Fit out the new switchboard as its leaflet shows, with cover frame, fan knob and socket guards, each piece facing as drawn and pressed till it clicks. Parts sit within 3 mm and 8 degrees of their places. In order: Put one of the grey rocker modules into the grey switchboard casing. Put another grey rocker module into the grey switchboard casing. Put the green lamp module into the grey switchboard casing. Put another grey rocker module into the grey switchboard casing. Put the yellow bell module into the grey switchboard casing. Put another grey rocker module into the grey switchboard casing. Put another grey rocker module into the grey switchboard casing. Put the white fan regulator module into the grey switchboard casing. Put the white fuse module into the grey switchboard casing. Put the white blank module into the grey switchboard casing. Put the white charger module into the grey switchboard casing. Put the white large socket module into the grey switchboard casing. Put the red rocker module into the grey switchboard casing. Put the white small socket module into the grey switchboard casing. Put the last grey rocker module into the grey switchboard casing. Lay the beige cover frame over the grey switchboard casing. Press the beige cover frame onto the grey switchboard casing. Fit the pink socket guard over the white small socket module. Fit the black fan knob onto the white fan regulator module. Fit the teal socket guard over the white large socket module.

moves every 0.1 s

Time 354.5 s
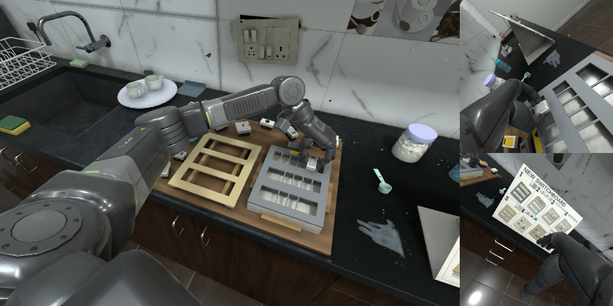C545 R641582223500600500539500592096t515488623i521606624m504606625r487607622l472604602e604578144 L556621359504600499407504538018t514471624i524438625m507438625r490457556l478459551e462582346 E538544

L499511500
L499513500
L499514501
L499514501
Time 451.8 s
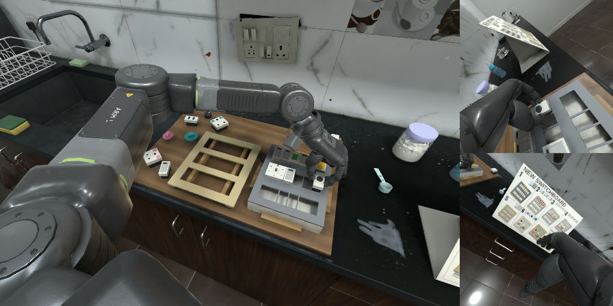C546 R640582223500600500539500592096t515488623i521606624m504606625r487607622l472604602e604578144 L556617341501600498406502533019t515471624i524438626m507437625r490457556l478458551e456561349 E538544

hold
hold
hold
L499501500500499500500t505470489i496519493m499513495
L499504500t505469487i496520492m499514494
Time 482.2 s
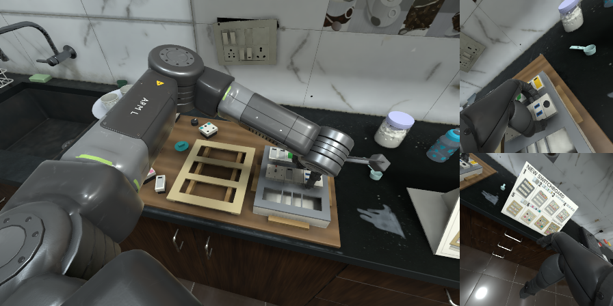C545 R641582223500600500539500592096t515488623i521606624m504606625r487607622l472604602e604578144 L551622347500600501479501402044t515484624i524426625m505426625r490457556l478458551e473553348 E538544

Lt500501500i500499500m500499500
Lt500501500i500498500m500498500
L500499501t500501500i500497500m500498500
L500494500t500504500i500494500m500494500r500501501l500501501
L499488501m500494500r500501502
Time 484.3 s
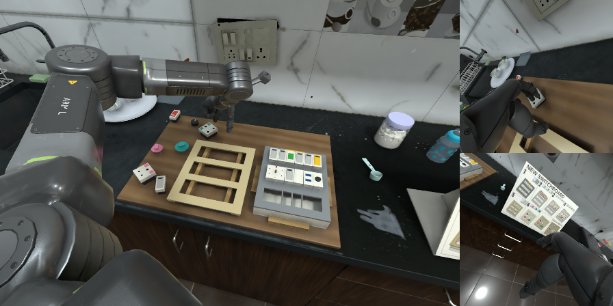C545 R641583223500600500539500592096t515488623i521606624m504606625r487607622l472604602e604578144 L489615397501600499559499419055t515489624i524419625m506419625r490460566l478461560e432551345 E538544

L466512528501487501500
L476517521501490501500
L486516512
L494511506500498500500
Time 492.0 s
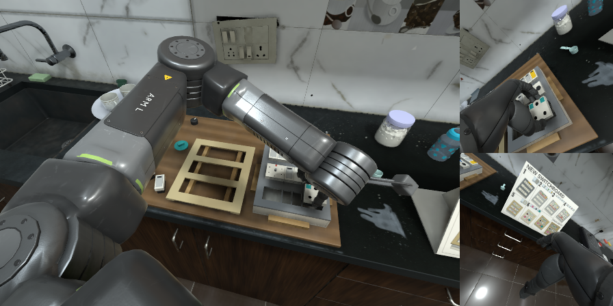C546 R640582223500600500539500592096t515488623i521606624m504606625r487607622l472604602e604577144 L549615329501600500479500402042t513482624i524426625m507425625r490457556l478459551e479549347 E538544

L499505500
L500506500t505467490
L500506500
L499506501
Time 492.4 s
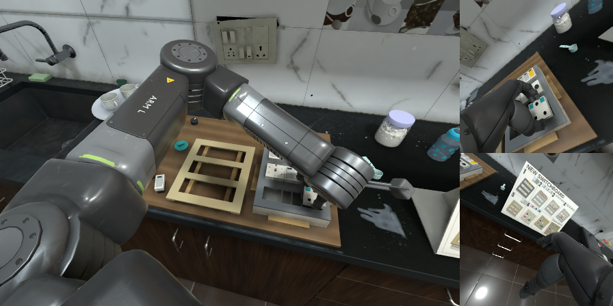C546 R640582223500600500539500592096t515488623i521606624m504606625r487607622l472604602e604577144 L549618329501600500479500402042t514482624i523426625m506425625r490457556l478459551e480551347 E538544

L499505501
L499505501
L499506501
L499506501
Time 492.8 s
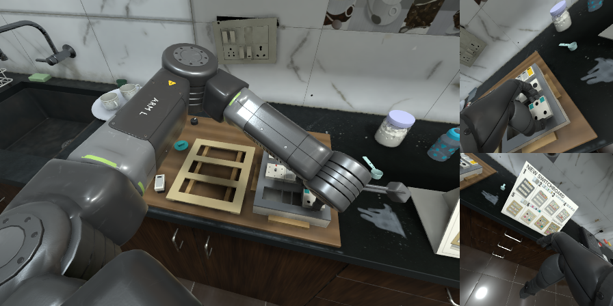C546 R640582223500600500539500592096t515488623i521606624m504606625r487607622l472604602e604577144 L549620329501600500479500402042t515482624i523425625m506425625r490457556l478459551e480552347 E538544

L499505501
L499506500
L499508501
L499510501
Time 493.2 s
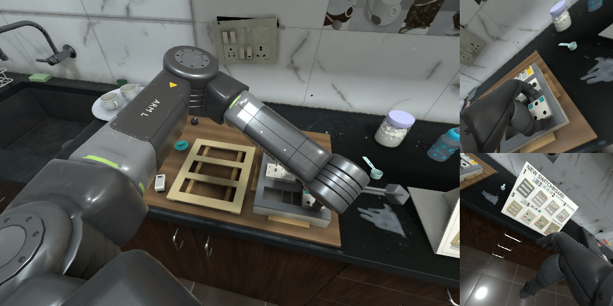C546 R640582223500600500539500592096t515488623i521606624m504606625r487607622l472604602e604577144 L550621329502600501479501402042t515482624i523425625m506425625r490457556l478459551e480553347 E538544

L499512501
L499514501e503504499
L499516501
L500500502500500500500
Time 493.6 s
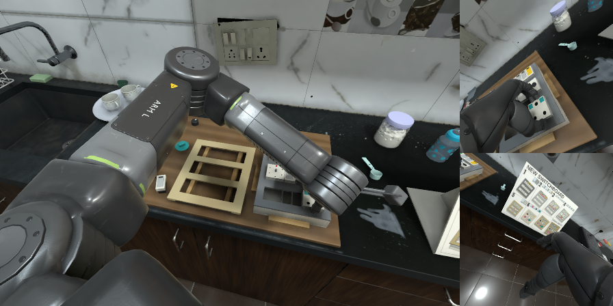C545 R641582223500600500539500592096t515488623i521606624m504606625r487607622l472604602e604578145 L550622330503600501479501402042t514482624i523426625m506425625r490457556l478459551e481553348 E538544

hold
hold
L500501501500500500500
hold
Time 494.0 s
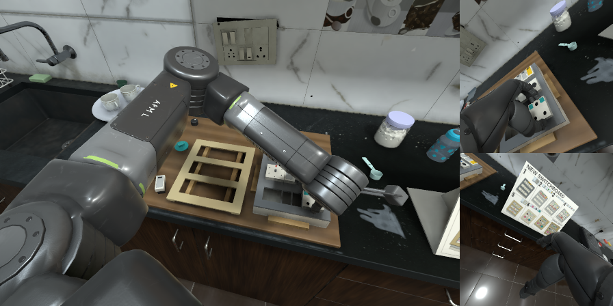C545 R640582223500600500539500592096t515488623i521606624m504606625r487607622l472604602e604578144 L550622329502600501479501402042t514483624i523426625m506426625r490457556l478459551e480553347 E538544

hold
L499500501t502478495i499510498m500510497
L499499501499500501500t500495500i500502500m500502500
Lt500501500i500499500m500499500
Lt500501500i500499500m500499500
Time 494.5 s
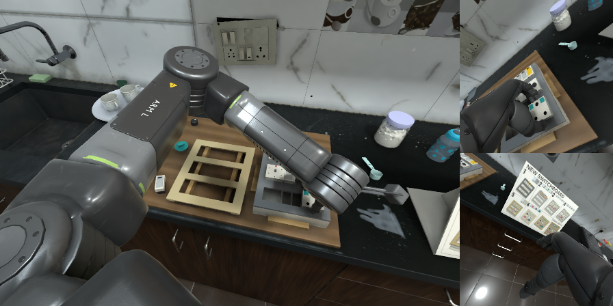C546 R640582223500600500539500592096t515488623i521606624m504606625r487607622l472604602e603578144 L550622329501600500479500402045t514485624i523425625m506425625r490457556l478459551e480553347 E538544

L499499500t500501500i500498500m500498500
L499498500t500502500i500498500m500498500
L499493500t500506500i500493500m500493500r500501502l500501501
L499488501t500504500i500494500m500494500r500501504l500501504
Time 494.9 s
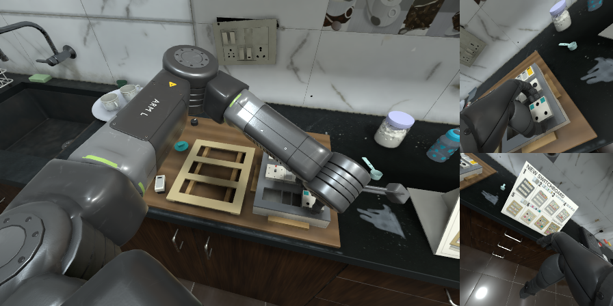C546 R640582223500600500539500592096t515488623i521606624m504606625r487607622l472604602e603578144 L549620329501600500479500402054t514489624i523420625m507419625r490458557l478459552e480552347 E538544

L496483504t501502500i500497500m500497500l500501503
L491481509t501499500r500501506l501502503
L483486517l501501504
L474494525r500501505l501501504
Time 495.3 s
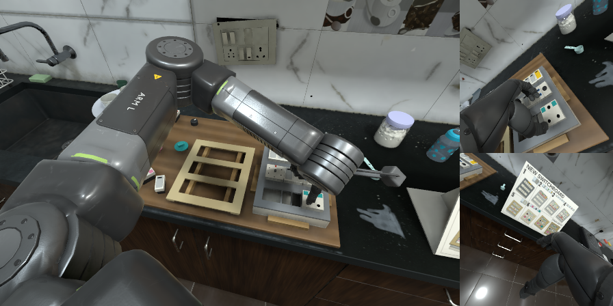C545 R640583223500600500539500592096t515488623i521606624m504606625r487607622l472604602e603578144 L545614333501600500479500402056t515489624i523418625m507418625r490459564l479461557e474549348 E538544

L464499535r500500502
L457500542500501500500r500500502l500500502e440499503
L454500544e435498499
L454499545e435499494
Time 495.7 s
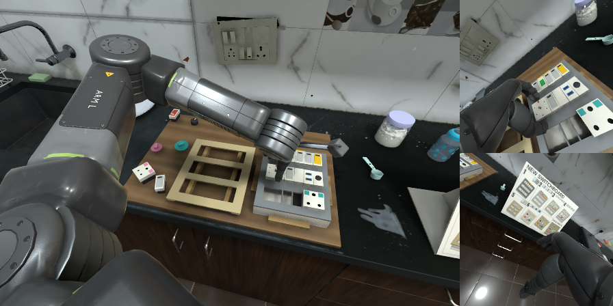C546 R640581223500600500539500592096t515488623i521606624m504606625r487607622l472604602e604577144 L527613349501600500478500402056t515489624i523418625m507418625r490459566l479461560e451547348 E538544

L454499545e438503489
L455498545e443503485
L453500545500500501500
L453500546
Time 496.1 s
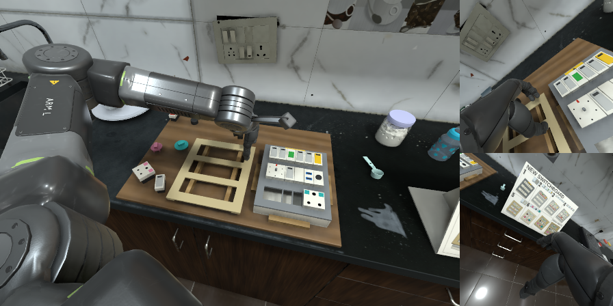C546 R641581223500600500539500592096t515488623i521606624m504606625r487607622l472604602e604577144 L508613367501600499478499403056t515489624i523418625m507418625r490459566l479461560e427549342 E538544

L453500546
L454500546
L454500545
L454500545e476503484
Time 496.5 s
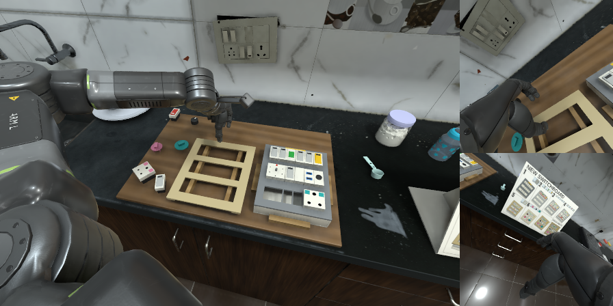C546 R641581223500600500539500592096t515488623i521606624m504606625r487607622l472604602e604577144 L489613385501600499478499403056t515489624i523418625m507418625r490459566l479461560e411553334 E538544

L454500545500500501500
L454500546
L454500545
L455500545
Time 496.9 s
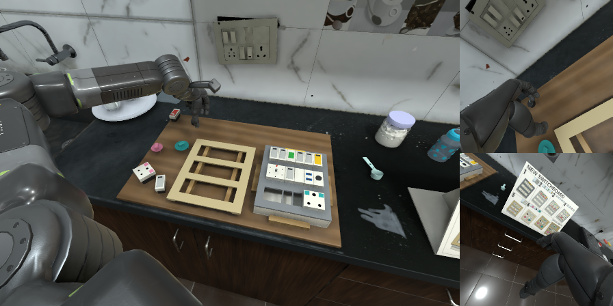C546 R641582223500600500539500592096t515488623i521606624m504606625r487607622l472604602e604578144 L470614403500600499478499403056t515489624i523418625m507418625r490459566l479461560e405554329 E538544

L455500545
L455500545
L457502543
Re500501500 L461505539501501501500e511497509
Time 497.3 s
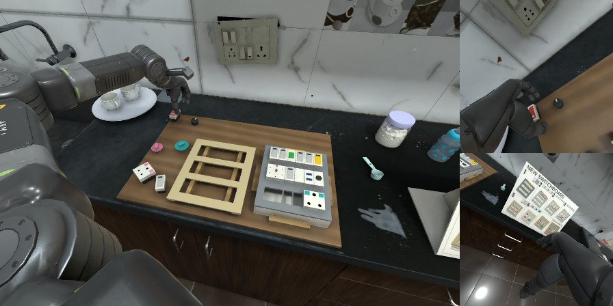C546 R641582223500600500539500592096t515488623i521606624m504606625r487607622l472604602e604578144 L452614420500600499478499403056t515489624i523418625m507418625r490459566l479461560e407555330 E538544

L470512530
L479516522
L488517512
L495511506
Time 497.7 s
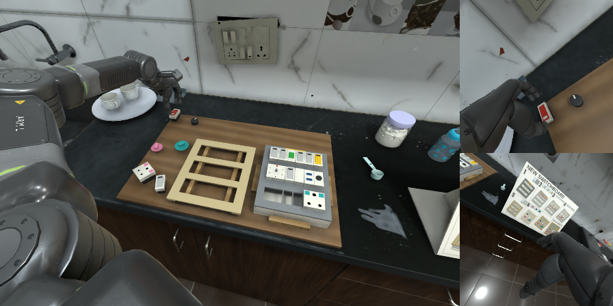C546 R641582223500600500539500592096t515488623i521606624m504606625r487607622l472604602e604578144 L443621428500600499477499403056t515489624i523418625m507418625r490459566l479461560e411555333 E538544

L499505502
hold
hold
hold
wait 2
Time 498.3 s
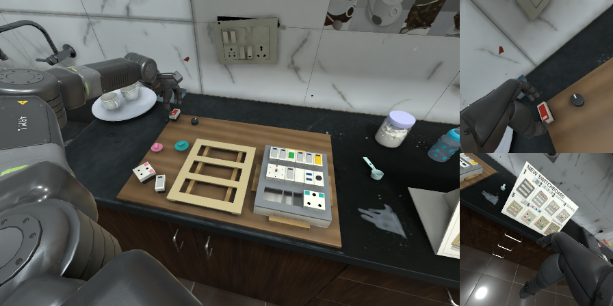C546 R641582223500600500539500592096t515488623i521606624m504606625r487607622l472604602e604578144 L443621428499600500477500403056t515489624i523418625m507418625r490459566l479461560e412556334 E538544

L502500499
hold
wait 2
L500499500t500502500i501497500m500497500
L499499499500499500500
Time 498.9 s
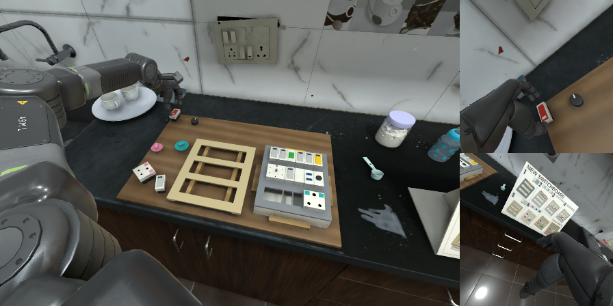C546 R641582223500600500539500592096t515488623i521606624m504606625r487607622l472604602e604578144 L443622428499600500477500403056t515489624i523418625m507418625r490459566l479461560e411556333 E538544

L499501498i500498500m500498500
L499505498500499499500
L500509499
L500510500
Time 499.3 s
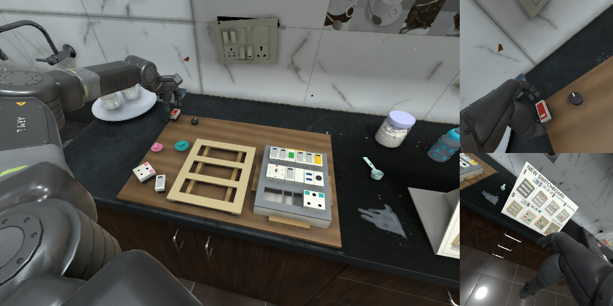C546 R641582223500600500539500592096t515488623i521606624m504606625r487607622l472604602e604578144 L443623427500600500478500402060t515490624i523416625m507416625r490459566l479461560e411556333 E538544

L501509500
L501507500
hold
hold
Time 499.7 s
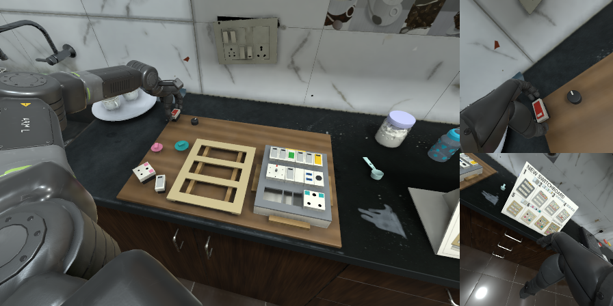C546 R641582223500600500539500592096t515488623i521606624m504606625r487607622l472604602e604578144 L443626427500600500478500402060t515490624i523416625m507416625r490459566l479461560e411557333 E538544

hold
Lt500494500i500505500m500505500
hold
Li500505500m500505500
Lt500496500i500505500m500505500
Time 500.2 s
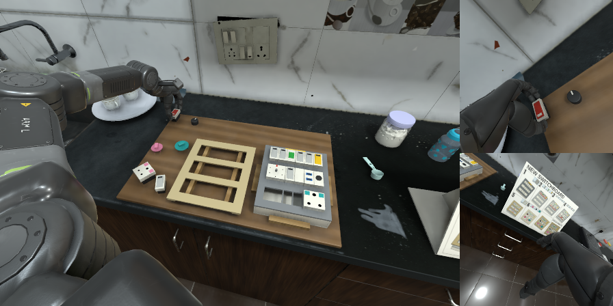C546 R641582223500600500539500592096t515488623i521606624m504606625r487607622l472604602e604578144 L443626427500600500478500402050t515485624i523421625m507420625r490459566l479461560e411557333 E538544

Lt500496500i500505500m500505500
Li500505500m500505500
L500500500i500501500m500501500
Lt501488498i500504499m500505498r500500498l500500498
Lt501479496i499508498m499508497r500500497l501500497
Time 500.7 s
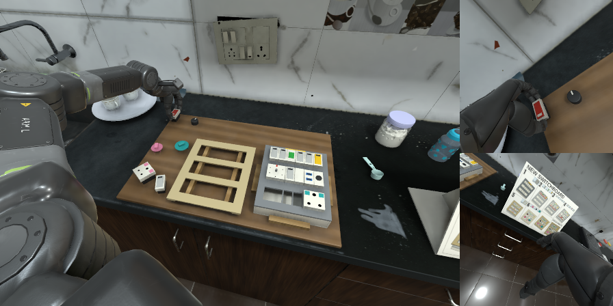C546 R641582223500600500539500592096t515488623i521606624m504606625r487607622l472604602e604578144 L443626427500600500478500402045t515484624i524424625m507424625r490459566l479461559e411557333 E538544

Lt501477495i499511498m499510497
L501496500t501477495i499512498m499512497r500500497l501499497
L502490499500501500500m500512497r500500497
L506480495500505500500t502477495l500500498
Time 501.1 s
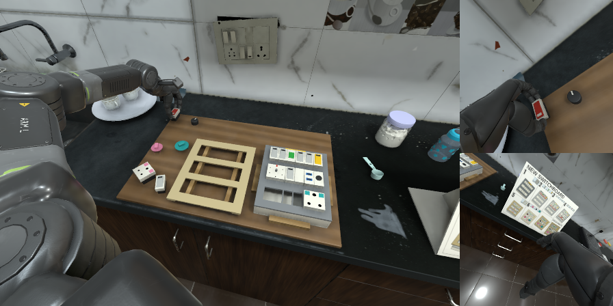C546 R641582223500600500539500592096t515488623i521606624m504606625r487607622l472604602e604578144 L443625427500600500478500403043t515482624i523425625m506425625r491459562l479460555e411557333 E538544

L513470488500511500500r499500497l500500498
L521465479500519500500
L530465470500527500500r500499497l500499498
L537472462500535500500
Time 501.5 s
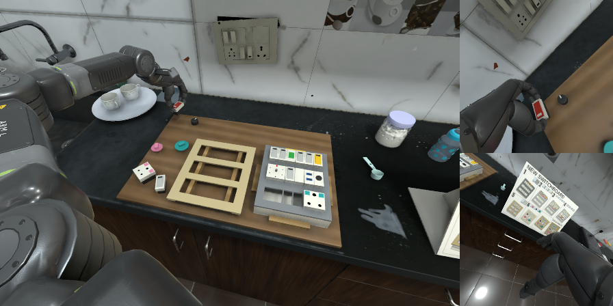C546 R641582223500600500539500592096t515488623i521606624m504606625r487607622l472604602e604578144 L451613420500600500455500411043t515482624i524425625m506425625r490459559l479460553e406555329 E538544

L542483457499540500500
L545493454499542500500r500499498l500499498
L546498454499542500500
L546500454499542500500e508497508
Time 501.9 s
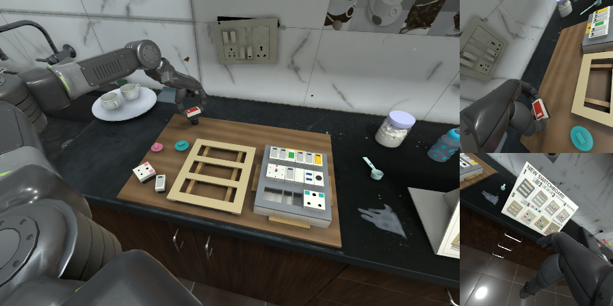C546 R641582223500600500539500592096t515488623i521606624m504606625r487607622l472604602e604578144 L468608402499600500414500449043t515482624i524425625m506425625r490458557l478459551e404555328 E538544

L546500454499543500500r499499499e513496512
L545500454499542499500e517496514
L546501453499543499500e523498517
L546500454499542500500e527496519
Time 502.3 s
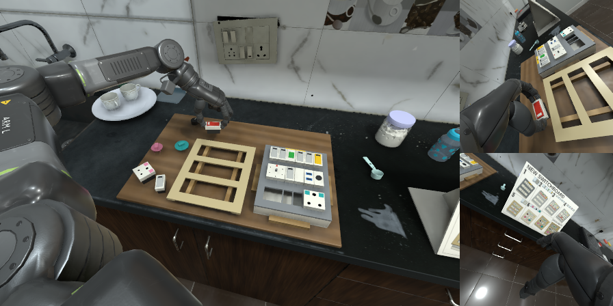C546 R641582223500600500539500592096t515488623i521606624m504606625r487607622l472604602e604578144 L487608383500600501400500507043t515482624i524425625m506425625r490457556l478459551e410554333 E538544

L545500454499542500500
L546500453499543500500
L545500454499542500500
L544501455499541500500e550497521
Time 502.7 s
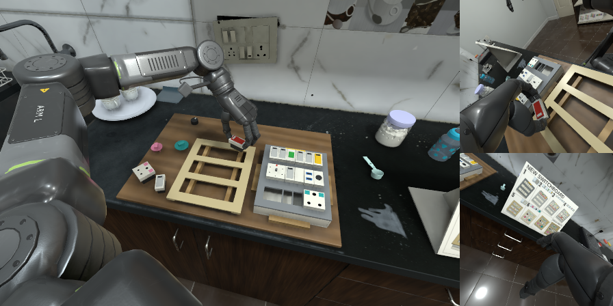C546 R641581223500600500539500592096t515488623i521606624m504606625r487607622l472604602e604578144 L505608365500600501421499561043t515482624i524425625m506425625r490457556l478459551e425552341 E538544

L545500454499542500500e556496519
L544500454499542500500e561497516
L544500454499542500500e563498511
L542500456499539500500
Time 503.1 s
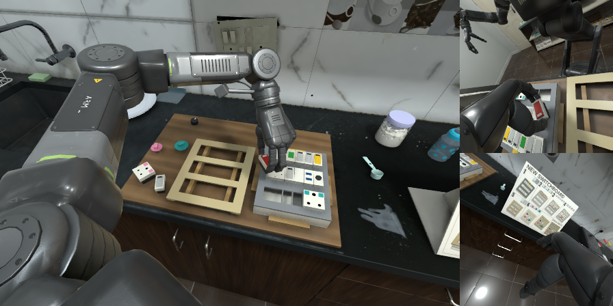C546 R641582223500600500539500592096t515488623i521606624m504606625r487607622l472604602e604578144 L524608346500600500470500595043t515482624i524425625m506425625r490457556l478459551e448551348 E538544

L539500459499537500500
L533503465500532500500
L524508474500524500500
L515510483500515500500e529504496
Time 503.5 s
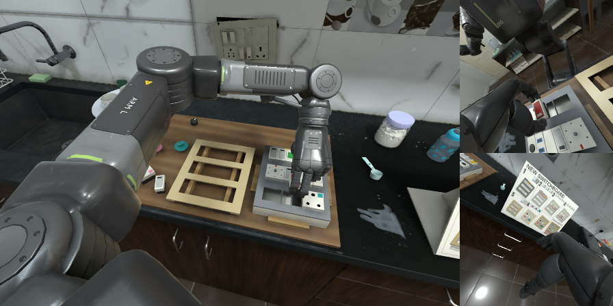C546 R640582223500600500539500592096t515488623i521606624m504606625r487607622l472604602e603578144 L538610332499600500515500599043t515482624i524425625m506425625r490457556l478459551e471554349 E538544

L507509492500507499500e514501498
L502506497500503499500
hold
hold
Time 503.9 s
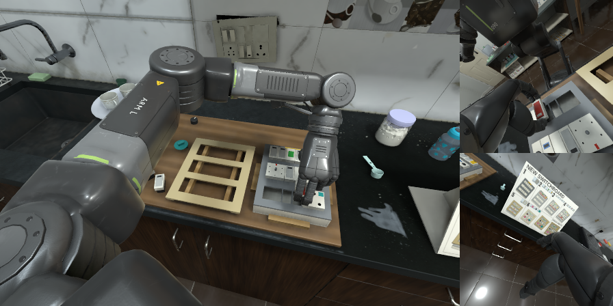C546 R640581223500600500539500592096t515488623i521606624m504606625r487607622l472604602e604577144 L540612330500600500522500598043t515482624i524425625m506425625r490457556l478459551e474553348 E538544

hold
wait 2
L498499501
L497499501
hold
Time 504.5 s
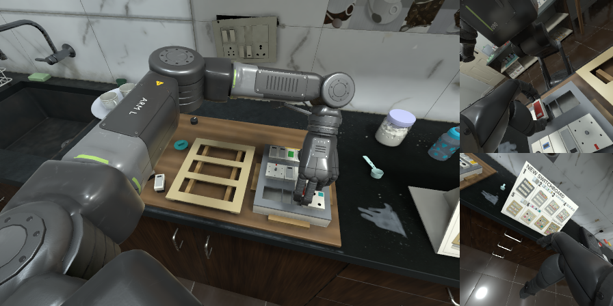C546 R640581223500600500539500592096t515488623i521606624m504606625r487607622l472604602e604577144 L540612330500600500522500598043t515482624i524425625m506425625r490457556l478459551e474553348 E538544

hold
hold
L499500501t503469491i498515497m499514496
L500502501t504467491i498516497m499515496
L500503501
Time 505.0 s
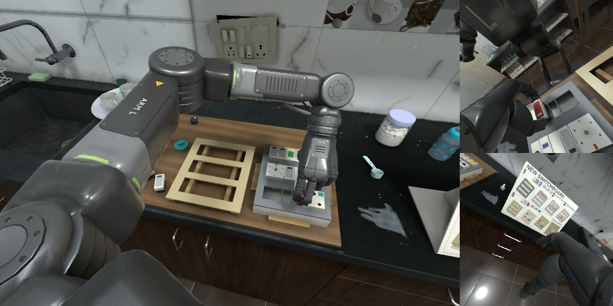C546 R640581223500600500539500592096t515488623i521606624m504606625r487607622l472604602e604577144 L540613330500600500522500598042t516482624i523425625m506425625r490457556l478459551e474553348 E538544

L500504501
L499505501
L499506500
L499506500
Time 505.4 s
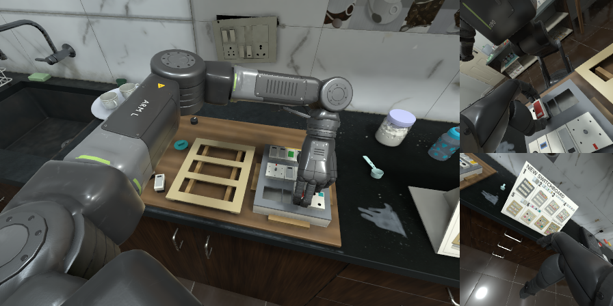C546 R640581223500600500539500592096t515488623i521606624m504606625r487607622l472604602e604577144 L540615330500600500522500598042t516482624i523425625m506425625r490457556l478459551e474554348 E538544

L499505500
L499505500t502468490i499517496
L499505500
L499505500
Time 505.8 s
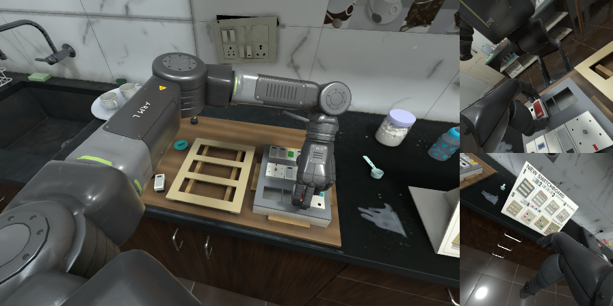C546 R640581223500600500539500592096t515488623i521606624m504606625r487607622l472604602e604577144 L540617330500600500522500598042t516482624i523425625m506425625r490457556l478459551e475556348 E538544

L499505500
L498507500
L498508501
L499508501
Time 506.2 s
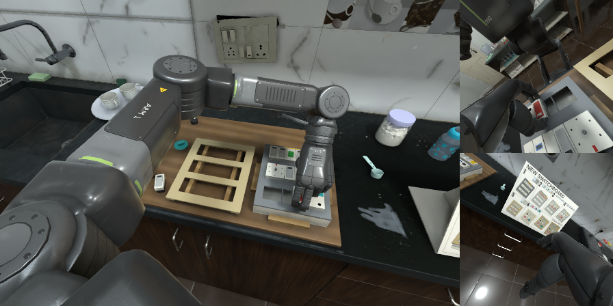C546 R640581223500600500539500592096t515488623i521606624m504606625r487607622l472604602e604577144 L540619330500600500522500598042t515482624i523425625m506425625r490457556l478459551e475557348 E538544

L499507501
L499509500t501468491
L499510501
L499512501
